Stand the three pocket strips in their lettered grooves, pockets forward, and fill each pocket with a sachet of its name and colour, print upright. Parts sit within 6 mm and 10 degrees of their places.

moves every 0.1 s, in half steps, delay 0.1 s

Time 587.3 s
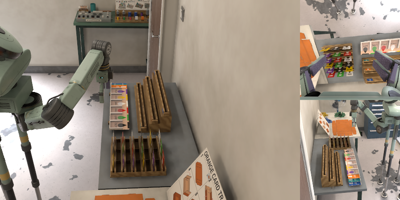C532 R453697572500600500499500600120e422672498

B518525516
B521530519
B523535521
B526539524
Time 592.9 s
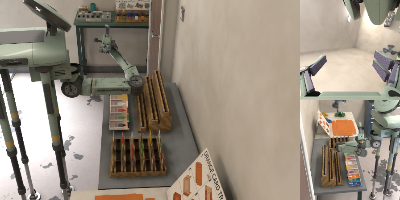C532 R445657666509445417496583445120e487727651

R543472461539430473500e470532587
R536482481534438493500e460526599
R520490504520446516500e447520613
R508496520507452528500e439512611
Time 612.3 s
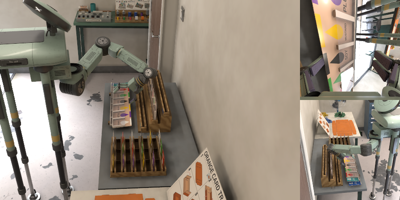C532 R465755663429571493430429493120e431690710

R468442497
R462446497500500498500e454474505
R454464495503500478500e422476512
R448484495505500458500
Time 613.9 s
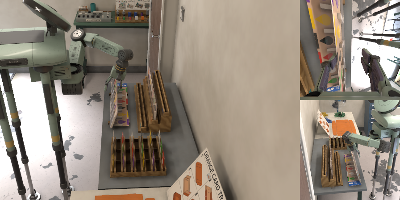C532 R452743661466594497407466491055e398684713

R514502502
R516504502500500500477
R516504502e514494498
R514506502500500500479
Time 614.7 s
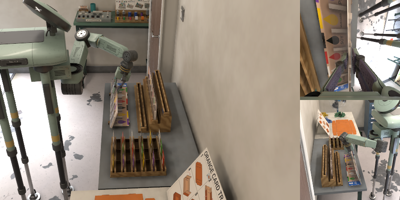C532 R458745662465594497407465491003e404683713

R508504500
R504498502500500498500
R502480500500500492500
R500458500502500484500
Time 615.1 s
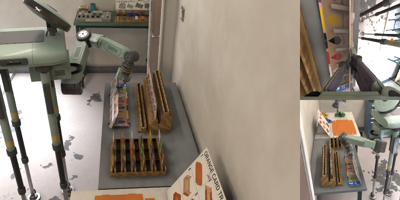C532 R460745662466594497406466491001e404683713

R500448500502500482500
R500452500502500484500
R500470500502500490500
hold
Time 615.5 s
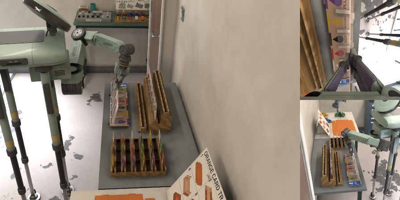C532 R460735662479598498403479491001e397681712

hold
hold
R542498503500500494500
R584498508500500486500e550496497
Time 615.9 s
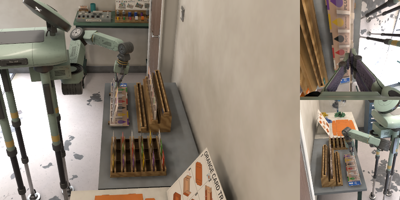C532 R460735662480598499403480490001e399681712

R610498509502500482500e572520506
R612496509504500480500e578534508
R614498509504500480500e574520498
R610502509506500482500
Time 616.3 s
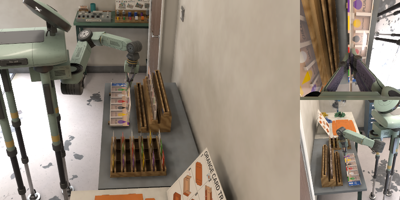C532 R483734664492600499401492490001e415685712

R578518506506500486500
R540534503
R514532502
R504522500500500498500
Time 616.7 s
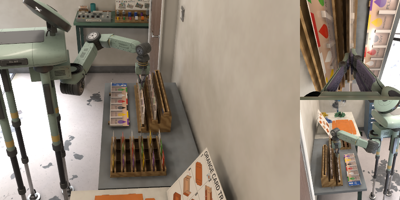C532 R497739665499600502400499490001e422687712

R500516500
R500514500
R500510496
R500508492
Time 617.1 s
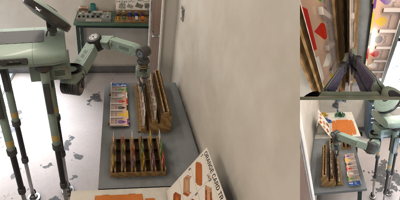C532 R498742665500600502400500490001e422688712

R500508496498500500500
R500512502496500500500
R500520504
R500526504498500500500
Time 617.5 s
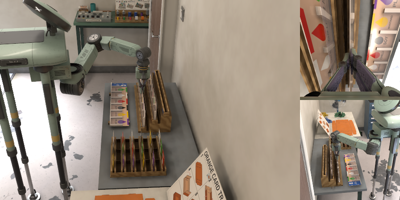C532 R498745665499600500400500490001e422690713

R500516502
hold
R500502500
hold
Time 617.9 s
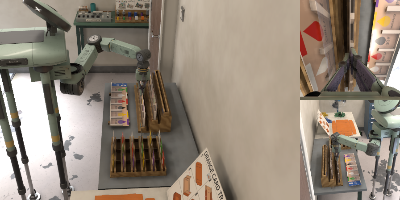C532 R498747665500600500400500490001e421691713

R500502500500500500510
hold
hold
hold
R500494500
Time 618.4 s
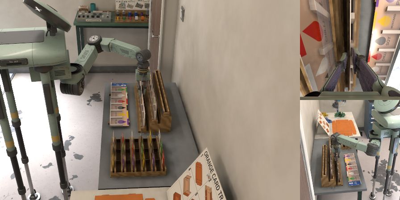C532 R498748665500600500400500490016e421691713

R498466500
R492440500500500502540
R470446505498500512540
R444470509497500524540
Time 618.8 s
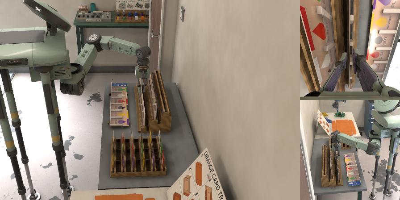C532 R496739665498600500400498490017e420687712

R428494512497500534540
R422508512497500538540
R420514512497500540540
R420516514497500540540
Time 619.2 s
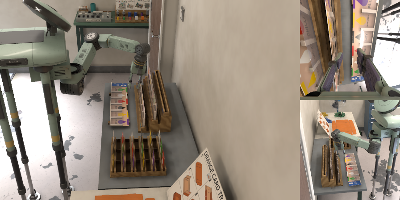C532 R481738668474597497404474491049e417687713

R428520512497500538540
R438530509495500540540
R456544507495500540540e524520501
R478556507497500536540e538510495
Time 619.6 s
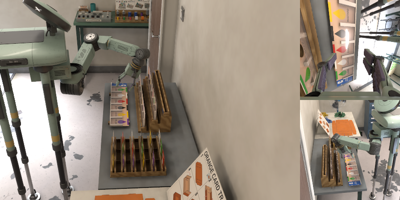C532 R466745670445584494417445492089e418690714

R494558504499500530500e548502489
R504552500499500522500e546510491
R504532500500500512500
hold
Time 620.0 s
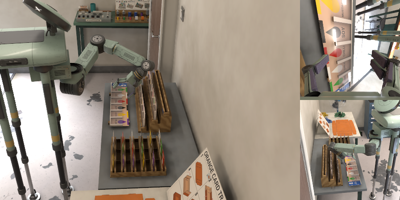C532 R465755670432573493427432493119e427692712

R500500500
hold
hold
R502518500
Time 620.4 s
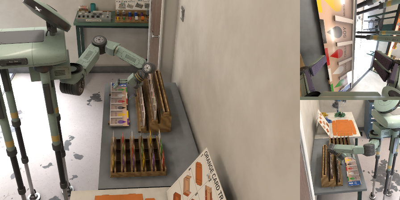C532 R466755671432573493428431492120e427692712

R504536500498502498500e508504498
R498538500e506496496
R490526500500500500500e500488496
R484520500e494494500
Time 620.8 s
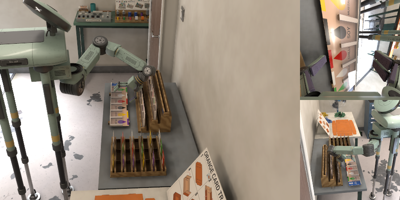C532 R465762671432573493427432494120e428692711

R484516498
R488508498
R492496500
R494474500
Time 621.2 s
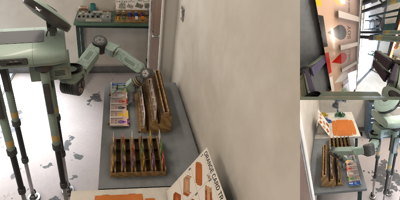C532 R462764670432573493427432493120e426692712

R494452498
R488440498
R478438499e468474499
R468442497e460478501
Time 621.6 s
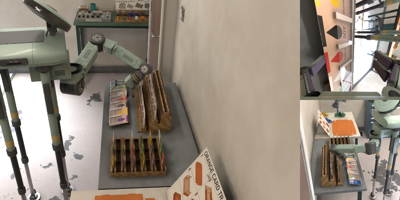C532 R459752670432573493427432493120e421686711

R460448497500500498500
R454462495502500482500
R448478495503500466500e388484507
R450490495503500458500e376516515
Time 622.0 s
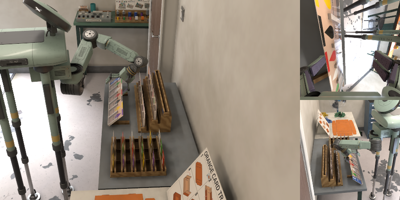C532 R451744669440580495421439493120e404681712

R458498497503500460495e384532513
R476504499503498468500
R492508500501498478474
R504506500500500490500
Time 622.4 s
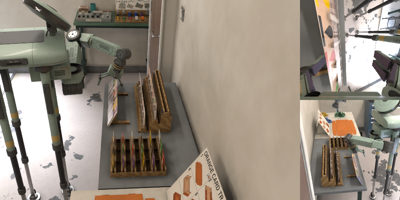C532 R444744669464593497407464491113e385686713

R508506502500500498471
R508504502
R508504500500500502475
R510504500
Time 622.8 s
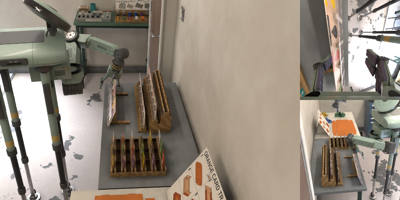C532 R445745669466594497406466491078e387686713

R512504502500500500480
R514504502
R516504502500500500477
R516504502
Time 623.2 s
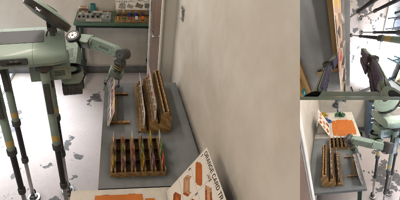C532 R448746669466594497406466491052e390687714

R514504502500500500479
R514504502
R514504502500500500477
R514506500
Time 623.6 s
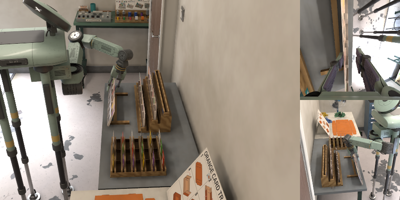C532 R451747670466594497407466491026e393687714

R514506500500500498478
R514506502
R512506502
R508504500
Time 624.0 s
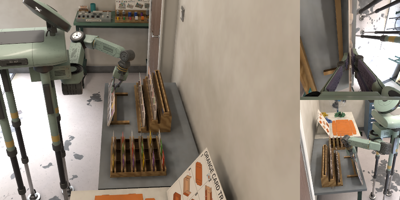C532 R454748670466594497406466491002e396688715

R502498500
R500480500500500492500
R500458500502500484500
R500448500502500482500
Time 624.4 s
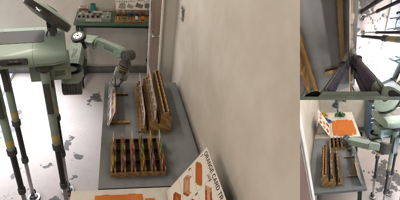C532 R455746670470595497405470491001e393687714

R502452500502500484500
R502470500
R500490500500500498500
hold
